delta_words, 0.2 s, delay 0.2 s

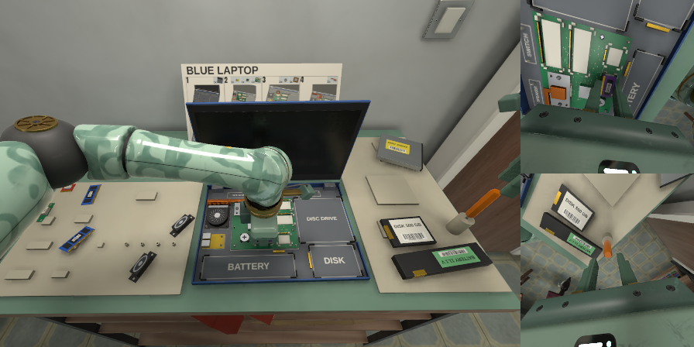R 468 327 278, 1 100 0, 54 0 84, 34. L 6 473 247, 0 100 0, 2 0 -100, 21. Base. Head -1 47. Camera 508, 0 73 68, 100 0 0

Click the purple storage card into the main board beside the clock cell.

R right 0 L left 1 down 6 near 1 ccw 1 tipleft 1 close 21 B500500500 E499500
